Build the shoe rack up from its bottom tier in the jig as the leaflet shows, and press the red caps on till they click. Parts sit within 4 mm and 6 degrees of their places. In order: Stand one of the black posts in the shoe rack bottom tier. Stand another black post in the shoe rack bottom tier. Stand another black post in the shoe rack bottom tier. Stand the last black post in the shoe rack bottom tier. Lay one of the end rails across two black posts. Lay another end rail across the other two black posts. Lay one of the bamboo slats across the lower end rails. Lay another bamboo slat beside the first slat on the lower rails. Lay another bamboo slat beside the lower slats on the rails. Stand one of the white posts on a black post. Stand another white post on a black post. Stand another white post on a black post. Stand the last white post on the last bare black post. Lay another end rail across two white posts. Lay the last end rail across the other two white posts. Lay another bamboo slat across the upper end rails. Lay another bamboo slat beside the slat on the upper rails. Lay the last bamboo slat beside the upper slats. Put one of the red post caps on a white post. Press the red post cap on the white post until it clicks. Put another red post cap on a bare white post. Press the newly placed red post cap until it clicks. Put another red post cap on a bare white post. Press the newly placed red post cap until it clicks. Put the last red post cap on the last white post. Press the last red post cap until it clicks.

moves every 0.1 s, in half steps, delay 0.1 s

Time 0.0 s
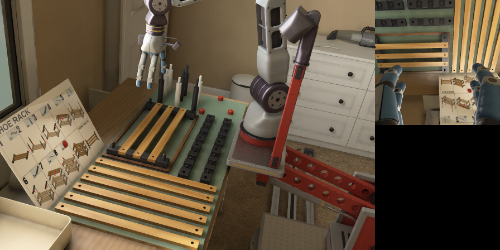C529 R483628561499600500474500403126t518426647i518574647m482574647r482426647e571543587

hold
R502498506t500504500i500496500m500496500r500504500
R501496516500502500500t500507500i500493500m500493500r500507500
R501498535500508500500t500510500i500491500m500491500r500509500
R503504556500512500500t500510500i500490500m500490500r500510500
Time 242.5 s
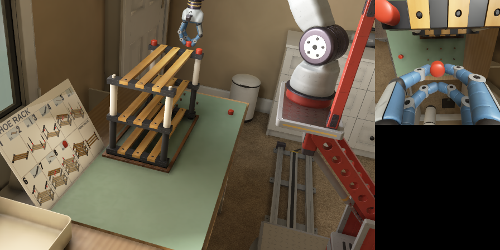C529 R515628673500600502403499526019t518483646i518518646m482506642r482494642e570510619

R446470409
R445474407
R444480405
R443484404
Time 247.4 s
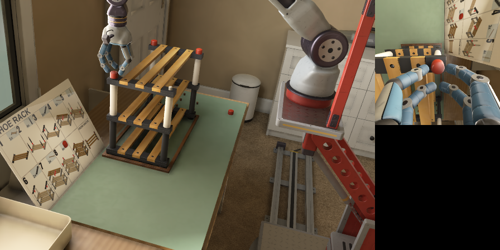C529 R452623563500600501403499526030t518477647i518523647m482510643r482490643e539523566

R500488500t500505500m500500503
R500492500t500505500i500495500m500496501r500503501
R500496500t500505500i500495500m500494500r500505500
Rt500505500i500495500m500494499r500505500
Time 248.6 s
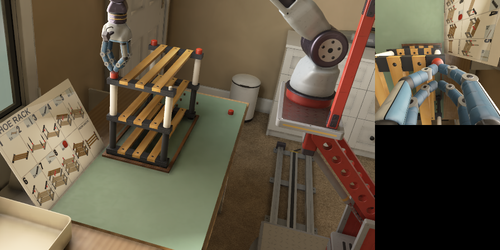C529 R452622563500600501403499526000t518495647i518508647m482507648r482493648e539523566

R501514502t500514493i500480490m500479489r500521489
R501518502499500498500t500528481i500461472m500460470r500540470
R501522502t500531479i500458467m500456464r500544464
R502526499
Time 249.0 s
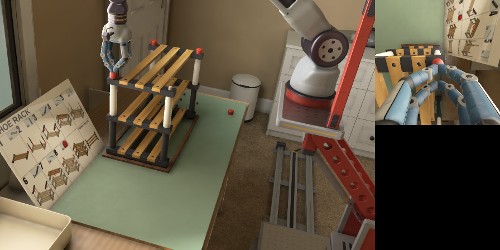C529 R452622563499600500403499526000t518496646i518506646m482505647r482495647e539523566

R502530499
R503534501
R503538501
R503540501t501529480
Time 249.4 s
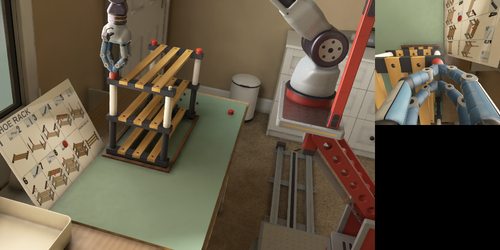C529 R452623563499600499403499526000t518497645i518506645m482504647r482495647e538524566

hold
Ri500459469
hold
R504536500
R504520500
R504502500
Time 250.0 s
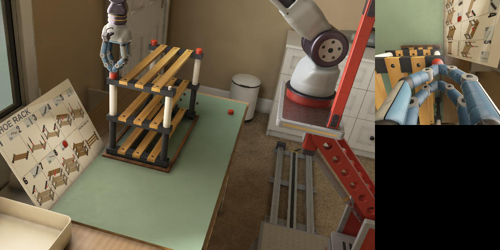C529 R451623563499600499403499526000t518497645i518506645m482504647r482495647e538523566

R503490501
R503480501t500528480m500458465r500542465
R514472507t500518488i500471481m500470478r500531478
R530470517t500496498i500496496m500497494r500503494
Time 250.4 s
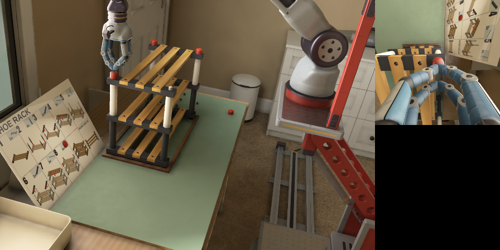C529 R452620563500600500403500526000t518497645i518506645m482504647r482495647e539523566

R553478530t500480502i500516501m500518500r500482500
R574490540t500480502i500520502m500520501r500480501
R589498550
R594504554m500508501
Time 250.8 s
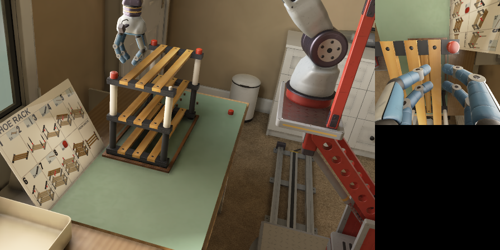C529 R465616570500600501403500526026t518478647i518520646m482520646r482480646e547513569

R594508554i500503500
R593508556
R592508557
R592510557
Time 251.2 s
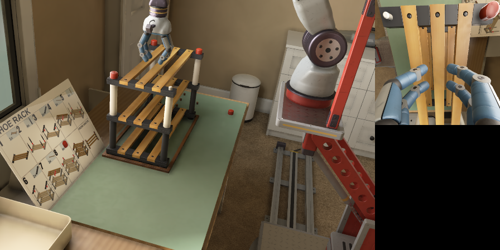C529 R485618582500600500403500525034t518475647i518525647m482524647r482475647e560502574

R591512560
R590512561
R588514562
R584516564
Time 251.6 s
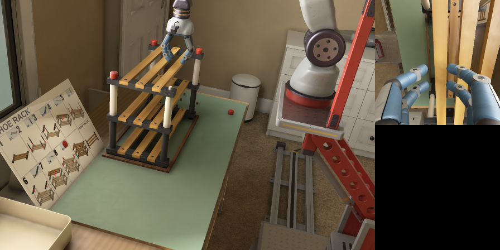C529 R505621595500600500403500525034t518475647i518525647m482525647r482475647e572495579

R584520567
R582520568
R581522569
R579524570
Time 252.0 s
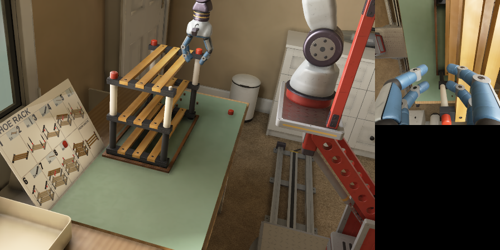C529 R523625610500600500403500525034t518475647i518525647m482525647r482475647e580492586

R577528574
R574530574
R572534575
R569538574
